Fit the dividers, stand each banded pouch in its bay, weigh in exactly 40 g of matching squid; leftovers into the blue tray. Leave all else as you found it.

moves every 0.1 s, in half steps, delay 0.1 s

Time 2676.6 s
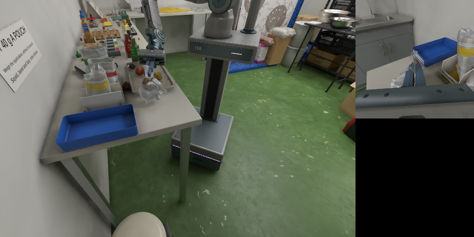C541 R473574398491531405400500510003e468506525

hold
hold
hold
R507496492516500496500
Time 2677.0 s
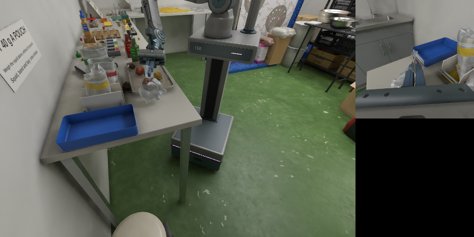C541 R473574398491531405400500510003e468506525

R513492483533500495500
R517488478541500495500
R518490480543500496500
R517490484541500496500
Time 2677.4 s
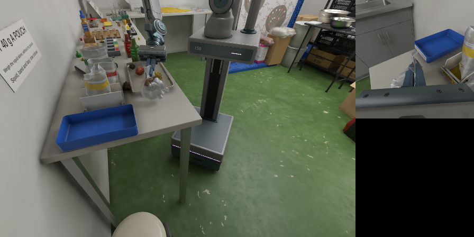C541 R476573395492551414400501510003e469486511

R518492482540498497500
R517496484540498497500
R517498486541496502500
R517500491538488507500
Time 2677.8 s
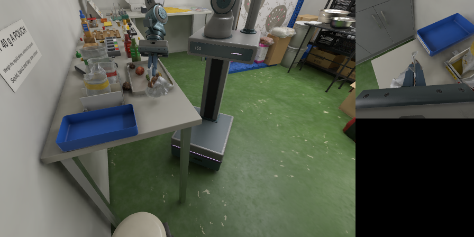C541 R479573393494573432400500509003e480462488

R515502492534482512500
R512506495531478515500
R512506495531476515500
R512508495531476515500
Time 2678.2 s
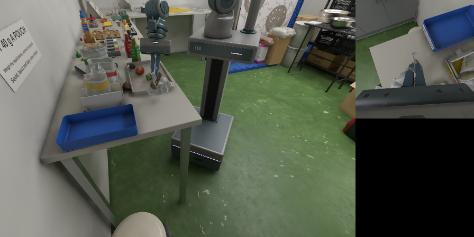C541 R482573391494586450401490495003e493450470

R512508495530476517500
R512508495530476517500
R512508495530476517500
R509508497530478517500
